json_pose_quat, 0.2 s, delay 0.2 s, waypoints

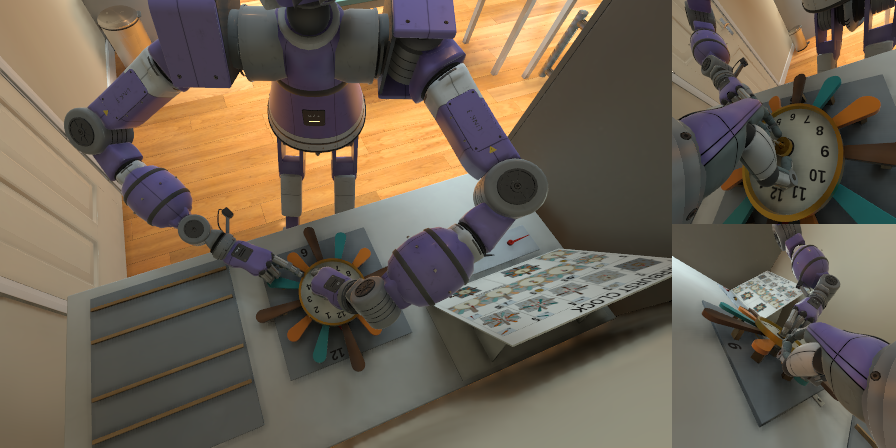R 356 -85 18, 22 48 -85, 35 77 52, 0, tips 33 78 95, 29 110 121, 5 40 64, -10 37 58. L 404 48 38, 0 1 -100, 60 80 1, 21, tips 17 -22 107, 17 -72 107, 6 -43 74, -10 -40 66. Base. Camera 625 34 785, -48 3 -88, 0 100 3
{"right": {"position": [0.356, -0.085, 0.018], "rotation": [0.057, 0.205, 0.940, 0.267], "gripper": 0.000, "thumb": [0.033, 0.078, 0.095], "index": [0.029, 0.110, 0.121], "middle": [0.005, 0.040, 0.064], "ring": [-0.010, 0.037, 0.058]}, "left": {"position": [0.404, 0.048, 0.038], "rotation": [0.004, -0.319, -0.948, -0.005], "gripper": 0.021, "thumb": [0.017, -0.022, 0.107], "index": [0.017, -0.072, 0.107], "middle": [0.006, -0.043, 0.074], "ring": [-0.010, -0.040, 0.066]}, "base": [0.000, 0.000, 0.000]}

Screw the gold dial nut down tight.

{"right": {"position": [0.357, -0.082, 0.013], "rotation": [0.053, 0.205, 0.944, 0.252], "index": [0.029, 0.113, 0.120]}, "left": {"position": [0.404, 0.050, 0.038], "rotation": [-0.001, 0.005, -1.000, -0.001], "gripper": 0.020, "thumb": [0.017, -0.021, 0.107], "index": [0.017, -0.072, 0.108], "middle": [0.006, -0.044, 0.074], "ring": [-0.010, -0.041, 0.066]}}
